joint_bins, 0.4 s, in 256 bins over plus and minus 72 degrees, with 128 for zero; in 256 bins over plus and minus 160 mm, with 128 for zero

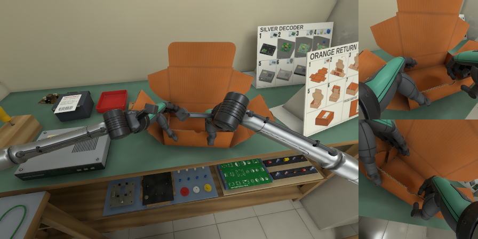R joints 65 33 -66 113 32 -88 63, 508 -41 54, 0 0 -100, 100 8 0, 14, tips 17 23 108, 19 59 107, 6 44 66, -10 42 59, -22 41 53. L joints 59 59 -69 117 29 -33 89, 541 73 70, 19 -64 -75, -98 -4 -21, 96, tips 16 15 121, 21 -109 123, 4 -109 124, -11 -109 120, -28 -108 100. Torso joints 220. Base. Head 7 34. Camera 154 11 454, 72 10 -68, 12 -99 -2

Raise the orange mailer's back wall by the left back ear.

134 134 134 135 138 127 120 90 128 124 131 127 137 129 128 127 132 128 127 132 128 127 131 128 128 128 128 128 128 128 255 127 127 129 128 128 128 128 128 128 127 127 128 128 128 128 129 128 128 128 128 128
